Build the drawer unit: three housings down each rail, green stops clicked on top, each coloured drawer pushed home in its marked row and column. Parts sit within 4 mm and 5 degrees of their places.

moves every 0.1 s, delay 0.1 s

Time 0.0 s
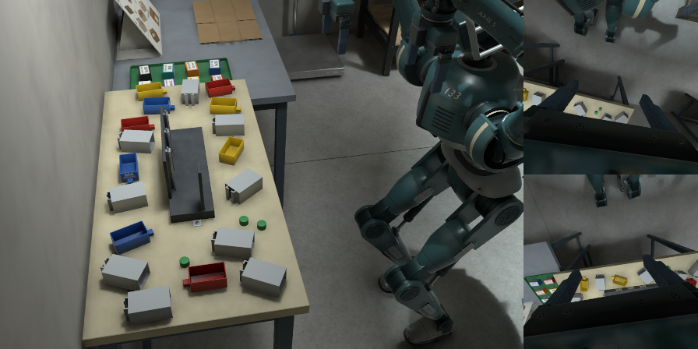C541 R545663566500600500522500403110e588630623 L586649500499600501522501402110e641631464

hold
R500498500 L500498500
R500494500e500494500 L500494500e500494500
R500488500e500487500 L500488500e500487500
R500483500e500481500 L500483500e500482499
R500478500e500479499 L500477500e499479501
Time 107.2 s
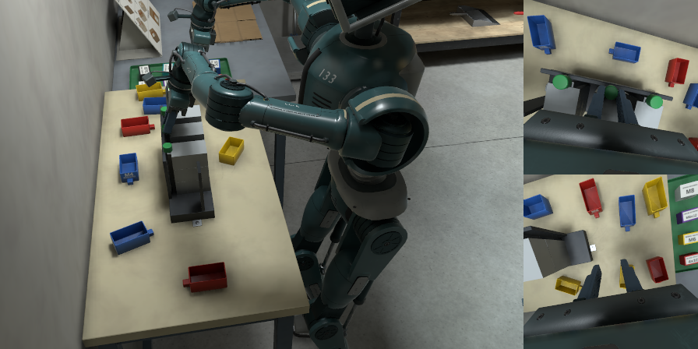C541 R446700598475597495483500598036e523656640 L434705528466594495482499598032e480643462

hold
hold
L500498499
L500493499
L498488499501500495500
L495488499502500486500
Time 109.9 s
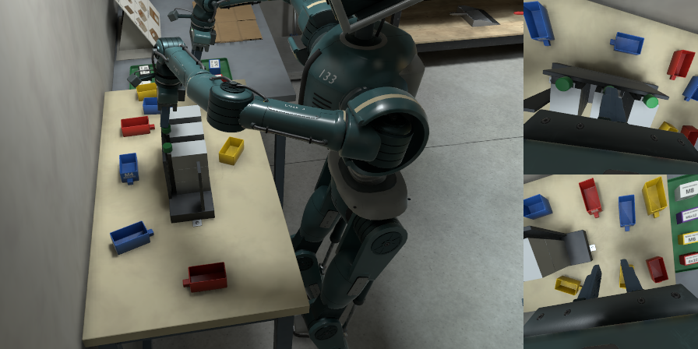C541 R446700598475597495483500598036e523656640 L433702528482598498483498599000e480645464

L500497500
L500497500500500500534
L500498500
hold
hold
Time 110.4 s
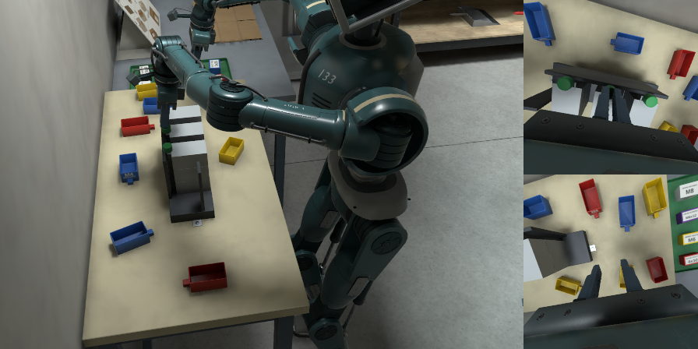C541 R446700598475597495483500598036e523656640 L433701528483598498483499599017e480644464

hold
hold
L501503501
L504508501
L505511501
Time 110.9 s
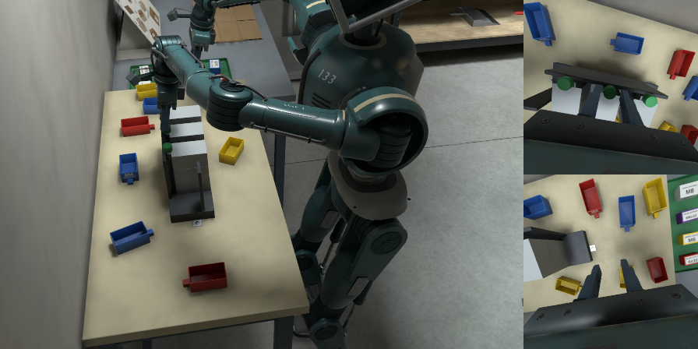C541 R446700598475597495483500598036e523656640 L433701528483598498483499599034e480645464

L503510500
L502507500500500500476
L501504500
hold
hold
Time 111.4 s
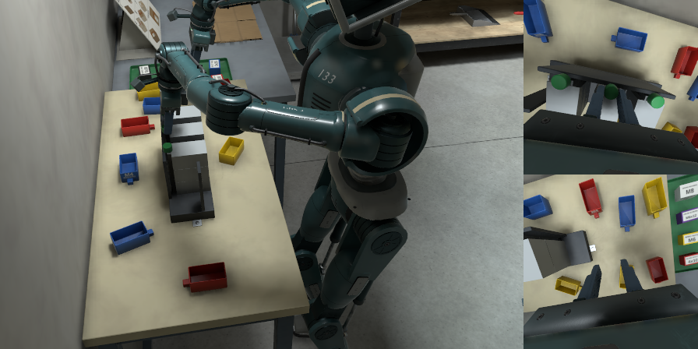C541 R446700598475597495483500598036e523656640 L434705528482598498483499599023e480646463

hold
hold
L500500501
L500499501
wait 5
L500500500
L500500500500500500514
hold
hold
L500501500
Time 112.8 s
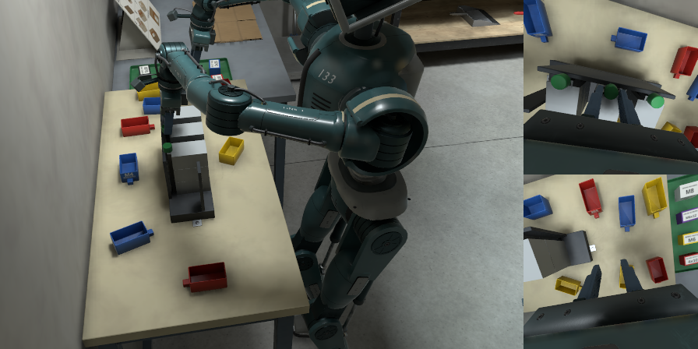C541 R446700598475597495483500598036e523656640 L434705528482598498483498599036e480646463

hold
hold
hold
R500496500 L500495500
R500488499500500500503 L500488499
R501472496500501501500 L503475490
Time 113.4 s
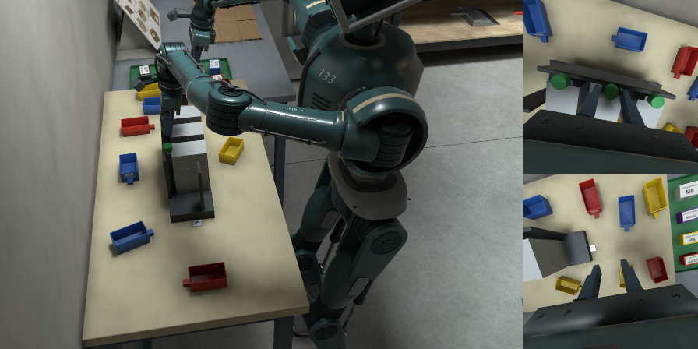C541 R446699598475597495483500598036e522656640 L434704528483598498483499599037e480645463

R504458491 L508466478e501476473
R509451479500502502500 L515469462
R515454467500503503500 L521481449500499501500
R519463456499505503500 L523491442
R522473449499505503500 L524497440499500500500e513493438
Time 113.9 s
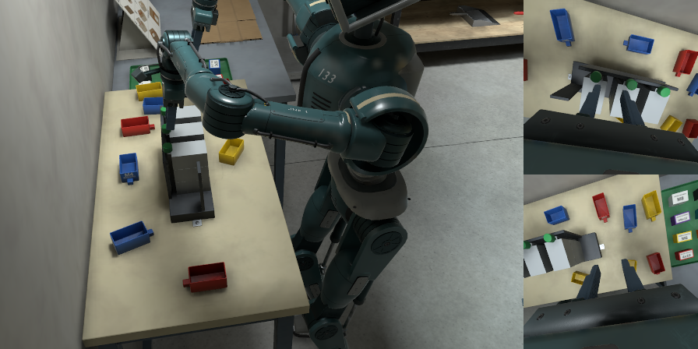C541 R450677587471596496487500599039e515650638 L441690510481598498482498598037e482636438

R524483446500505503500e473474488 L524501441e518495440
R525490445500505504500 L524503441499500500500e523499440
R525494443499505504500 L525505440e527503442
R525497442499505503500 L525506440499500501500e533504443
R525499442499505503500 L524506440e538506446
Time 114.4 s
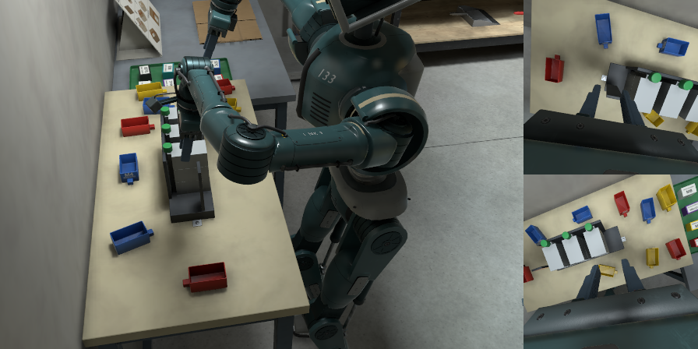C541 R464669555463593500497499600039e498633628 L455691475479598497483499598037e495636407

R525499443499505504500 L524506440e543509449
R524499447499505504500 L524505440500500500500e549510452
R521500453499505503500 L524505441
R516502465499504503500 L524505442499500501500
R511503476500503503500 L524506442
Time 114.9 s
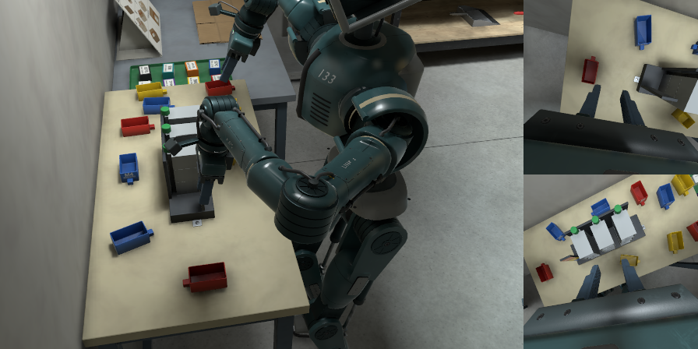C541 R476669529456590503506500600039e482613600 L468694443477597497483499599037e522642382

R505504488500502501500 L524506442
R501504496499501500500 L523505442499500500500
R499503500499501500500 L521505446499500501500
L519506453
L515507463
